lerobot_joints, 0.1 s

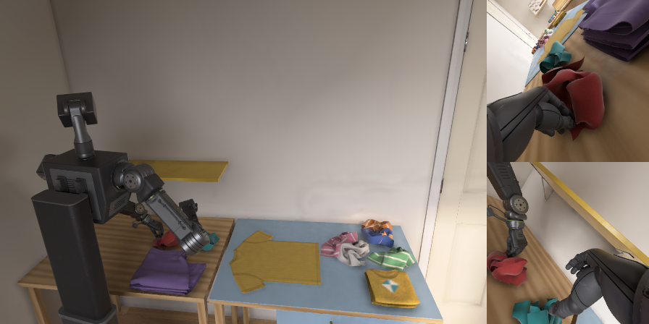R joints -9 44 -21 121 27 -35 10, 434 -174 1021, 29 17 -94, 82 47 34, 61, tips 12 3 105, 18 77 106, 3 76 105, -10 76 102, -23 75 92. L joints 41 16 -80 44 101 -29 -76, 505 68 814, 8 3 -100, -26 96 0, 0, tips 11 -39 105, 17 -42 105, 3 -39 106, -11 -39 102, -24 -40 92. Torso joints 939. Base. Camera -928 -1002 1906, 87 33 -36, 33 -94 -5
{"right_j1.pos": -8.8, "right_j2.pos": 44.3, "right_j3.pos": -21.4, "right_j4.pos": 121.3, "right_j5.pos": 27.3, "right_j6.pos": -35.5, "right_j7.pos": 10.3, "right_grip.pos": 76, "right_thumb_x.pos": 12.5, "right_thumb_y.pos": 2.7, "right_thumb_z.pos": 104.5, "right_index_x.pos": 18.1, "right_index_y.pos": 76.6, "right_index_z.pos": 105.6, "right_middle_x.pos": 3.3, "right_middle_y.pos": 76.4, "right_middle_z.pos": 105.3, "right_ring_x.pos": -10.2, "right_ring_y.pos": 76.4, "right_ring_z.pos": 102.4, "right_little_x.pos": -22.8, "right_little_y.pos": 74.9, "right_little_z.pos": 91.7, "left_j1.pos": 41.1, "left_j2.pos": 16.1, "left_j3.pos": -79.7, "left_j4.pos": 43.8, "left_j5.pos": 101.0, "left_j6.pos": -29.4, "left_j7.pos": -76.4, "left_grip.pos": 0, "left_thumb_x.pos": 11.0, "left_thumb_y.pos": -38.6, "left_thumb_z.pos": 104.7, "left_index_x.pos": 17.3, "left_index_y.pos": -41.6, "left_index_z.pos": 105.3, "left_middle_x.pos": 3.4, "left_middle_y.pos": -39.3, "left_middle_z.pos": 106.2, "left_ring_x.pos": -11.0, "left_ring_y.pos": -38.8, "left_ring_z.pos": 102.2, "left_little_x.pos": -23.7, "left_little_y.pos": -40.0, "left_little_z.pos": 92.1, "t1.pos": 938.8, "forward.pos": 0.0, "left.pos": 0.0, "turn_left.pos": 0.0}

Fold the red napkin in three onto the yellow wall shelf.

{"right_j1.pos": -8.9, "right_j2.pos": 44.3, "right_j3.pos": -21.4, "right_j4.pos": 121.4, "right_j5.pos": 27.3, "right_j6.pos": -35.5, "right_j7.pos": 10.4, "right_grip.pos": 76, "right_thumb_x.pos": 12.5, "right_thumb_y.pos": 2.4, "right_thumb_z.pos": 104.5, "right_index_x.pos": 18.0, "right_index_y.pos": 76.8, "right_index_z.pos": 105.6, "right_middle_x.pos": 3.4, "right_middle_y.pos": 76.6, "right_middle_z.pos": 105.3, "right_ring_x.pos": -10.2, "right_ring_y.pos": 76.6, "right_ring_z.pos": 102.4, "right_little_x.pos": -23.5, "right_little_y.pos": 78.0, "right_little_z.pos": 90.2, "left_j1.pos": 42.4, "left_j2.pos": 20.0, "left_j3.pos": -82.4, "left_j4.pos": 51.0, "left_j5.pos": 97.8, "left_j6.pos": -28.4, "left_j7.pos": -69.3, "left_grip.pos": 0, "left_thumb_x.pos": 14.0, "left_thumb_y.pos": -55.8, "left_thumb_z.pos": 97.7, "left_index_x.pos": 16.7, "left_index_y.pos": -31.2, "left_index_z.pos": 100.7, "left_middle_x.pos": 4.2, "left_middle_y.pos": -33.9, "left_middle_z.pos": 103.5, "left_ring_x.pos": -11.0, "left_ring_y.pos": -38.7, "left_ring_z.pos": 102.2, "left_little_x.pos": -23.6, "left_little_y.pos": -40.0, "left_little_z.pos": 92.1, "t1.pos": 938.8, "forward.pos": 0.0, "left.pos": 0.0, "turn_left.pos": 0.0}
